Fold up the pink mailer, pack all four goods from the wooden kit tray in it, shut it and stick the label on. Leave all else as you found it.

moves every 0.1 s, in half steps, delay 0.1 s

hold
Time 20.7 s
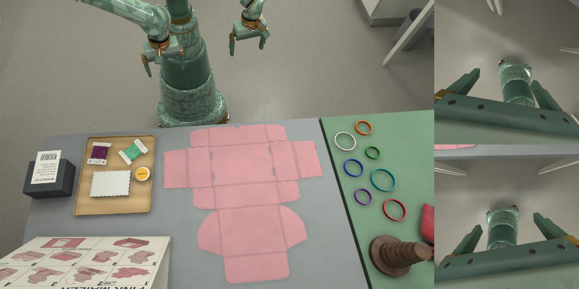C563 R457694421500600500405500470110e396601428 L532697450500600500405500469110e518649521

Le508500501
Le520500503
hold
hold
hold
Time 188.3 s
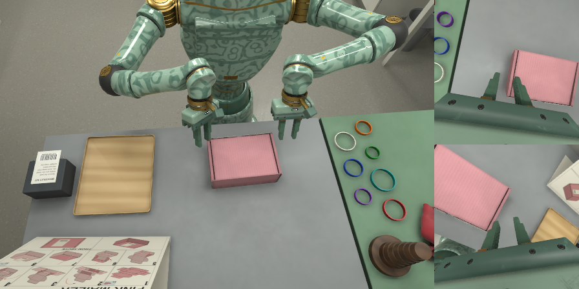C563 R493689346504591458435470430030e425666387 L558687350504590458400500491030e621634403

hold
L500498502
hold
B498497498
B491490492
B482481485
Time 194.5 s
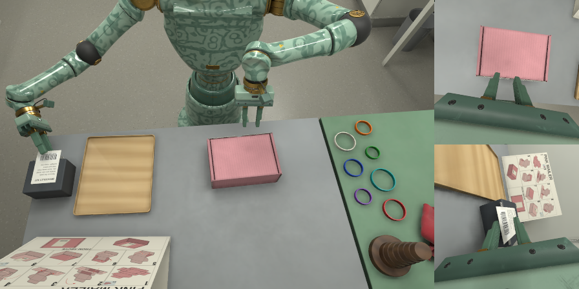C563 R364708344549531419503406466016e380698447 L530687361500591457400500500030e598634409

hold
hold
hold
hold
hold
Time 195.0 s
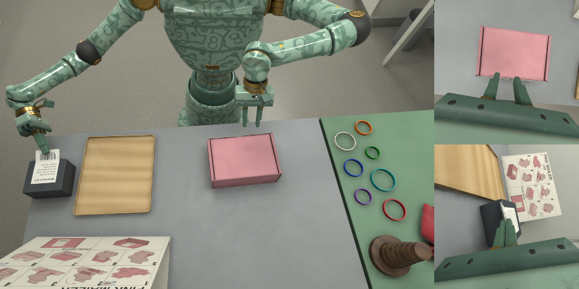C563 R364708344549531419503406466000e380698447 L530687360500591457400500500030e598634409

R499494510
R498486518
R498472532
R497460540
R499444538
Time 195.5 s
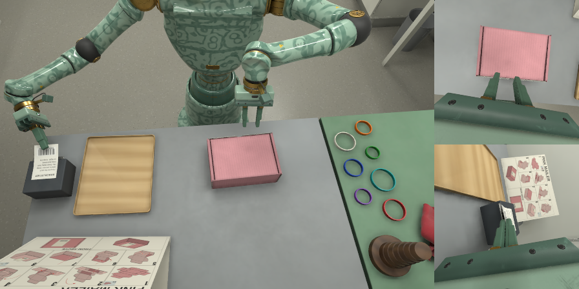C563 R364704348549531418503406466000e378698451 L530687361500591457400500500030e598634409

R502428533
R517420524
R536422515
R568450503
R593482496498498500500
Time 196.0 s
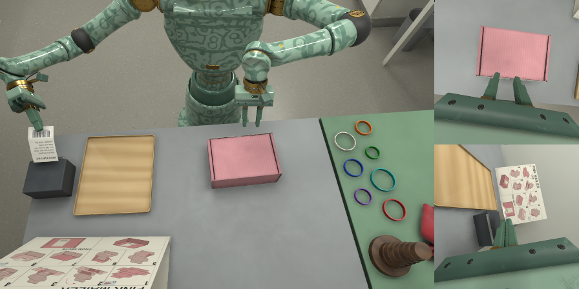C563 R371686355549531419503406466000e373695460 L530687361500591457400500500030e598634409

R608500494496498499500
R610502494494498499500
R610500494494498499500
R610500494494498499500
R610500494494498499500
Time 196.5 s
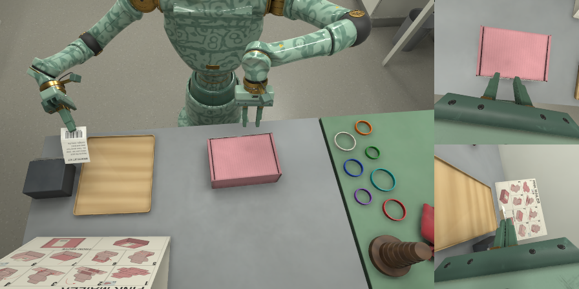C563 R399686353550528418503405470000e378703463 L530687361500591458400500500030e598634409

R610502494
R608502494496498499500
R607500496494498499500e537534477
R609500496494498499500e548538470
R610500494496498499500e553538466
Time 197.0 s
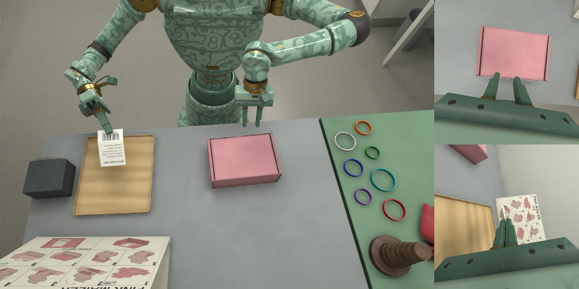C563 R428687352551524417503404474000e387711458 L530687361500591457400500500030e598634409

R608500494496498499500e557536463
R608502494494498499500e565538464
R608502494e573536465
R610500494496500499500e579534466
R609502496496498499500e583530468
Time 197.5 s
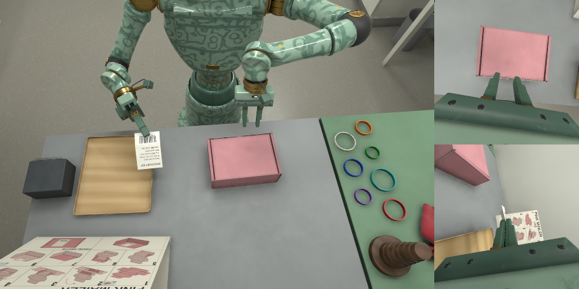C563 R456687350552520417503403478000e404720448 L530687360500590457400500500030e598634409

R609502496494498499500e588528473
R608502494e592524477
R608500494496500499500e591518479 L499498496
R607500496496500499500e591512483 L494500471504498501500
R609504496496498499500e592508488 L485504442510494501497
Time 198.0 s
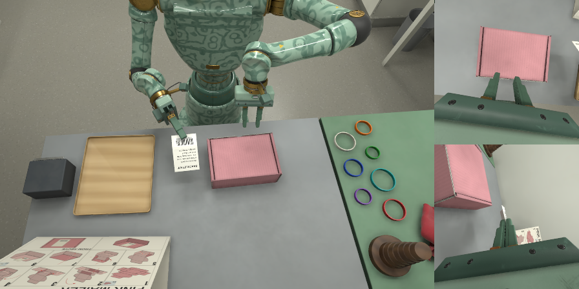C563 R484687349552517416502402482000e428726442 L530687358500591458400500499030e596634408

R607506496 L480506417514492500500
R607510498 L476506402514490500500
R604518505 L475506396514490500500
R597526512 L475504398514490502497
R577528514 L478502417510492501500
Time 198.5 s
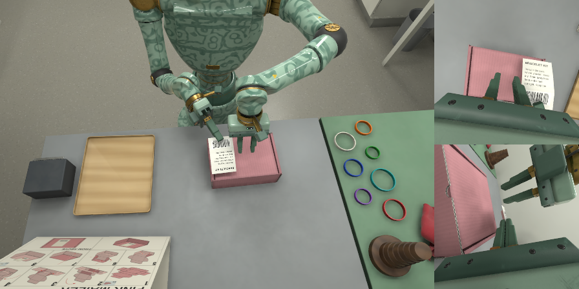C563 R512691349553516417502401483000e449726443 L524689334503596473400500490024e575639398

R557522513e544502522 L484502439506494501500
R531512510 L492500469502496500500
L497498490
hold
hold
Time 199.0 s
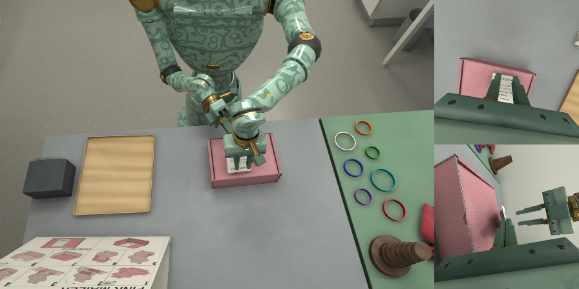C563 R520694351553515417502401483000e455726446 L523690326503597476401500487024e564642396

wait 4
R500500500
hold
hold
hold
R501502506500502500500
R505508511502502500500 L499504504502500500500
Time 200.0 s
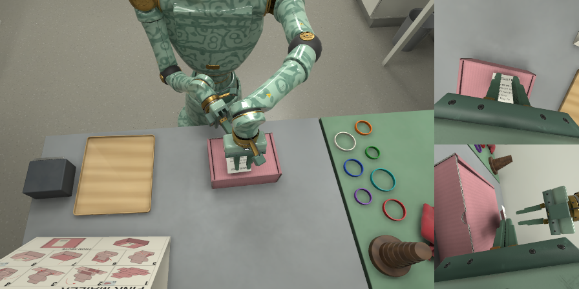C563 R519694351553516417502401483000e455726446 L523690326503597476401500487024e564642396

R504520513510502501500 L498524518506500501500
R501530510518500502500e502500500 L496548530510500501500
R501532510524500503500e493498489 L496558530512498502500
R499526510522500503500e497496490 L495554522510498501500
R499516508514500502500e502498496 L496544514508500501500
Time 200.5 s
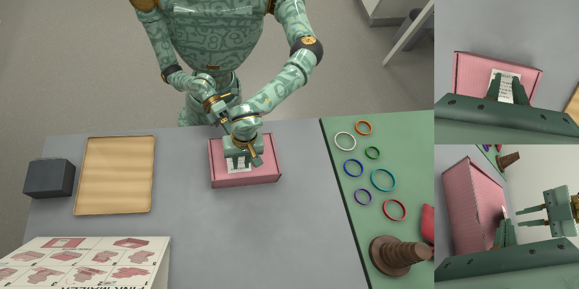C563 R520700354552527419504405470000e456726446 L522699330502598483401500487024e566647396

L499534508506500501500
R502500502502500500500 L500528502
R500498500 L500524500
hold
L500518502
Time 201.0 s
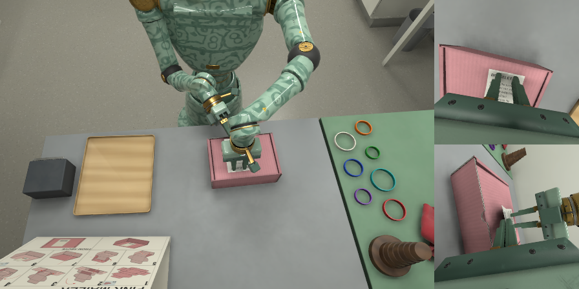C563 R520702354552531420504406466000e456726446 L521706331502599486401500486024e566650396

hold
R500498502500500500511
R500496500
R500492500
hold
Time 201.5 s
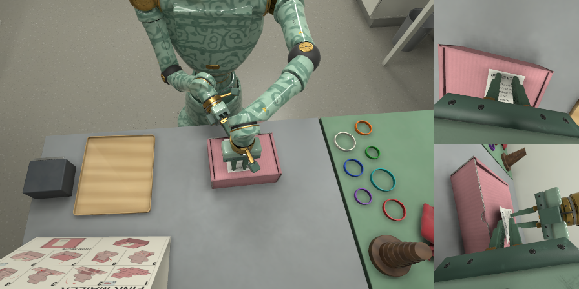C563 R520701354552531420504406466011e456726446 L521706331502599485401500486024e566650396

R498498504
R489494525
R476490545 L500514502
R450484542502500500500 L499500506
R424482527506500501500 L498484514
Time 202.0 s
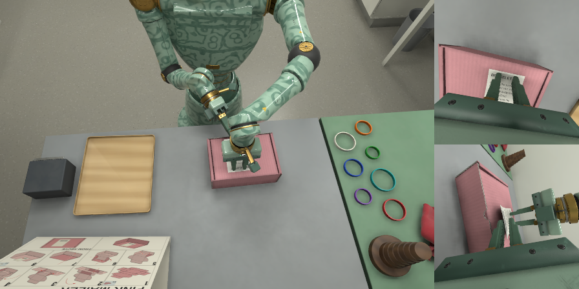C563 R516700361552531420504406466011e454729451 L521706332502599485401500486024e566650396

R406480508508500501500 L498480532
R400480497510500501514e456498484 L496488548
R398480491510500501500e455494476 L496504544
R399480487510500501526e449492473 L498516528
R401482485508500501500e443488471 L498524514
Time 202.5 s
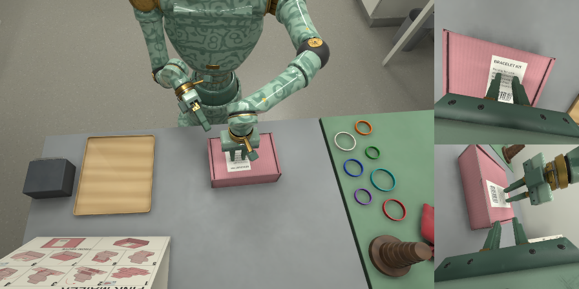C563 R492695361551537423505409459040e442728446 L520704340502599485401500486024e573647397

R405482488508500501511e441486474 L497522506502500500500
R422484492506500501500e448486479 L499516504
R442488493506500501500e462490485
R469496494e479494489
L499514504
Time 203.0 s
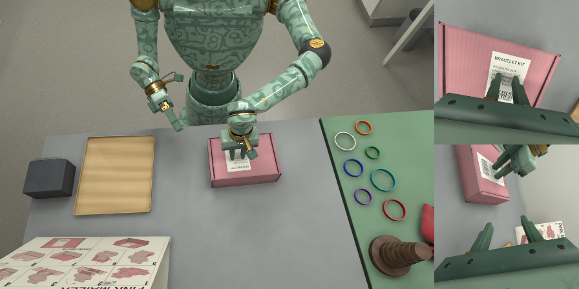C563 R472691358551542425505412454060e431725441 L520706341501599485401499486024e573648397

L499498508
L498482516
L498478534
L496488548
L497504542
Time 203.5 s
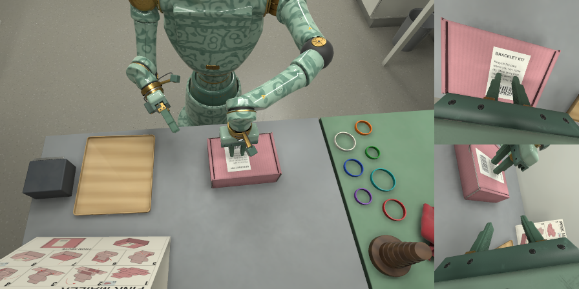C563 R471692358551543425505412453060e430725441 L520703345502599486401500486024e576645398

L497516526
L498522514
L499522506
R500498502 L500514502
hold
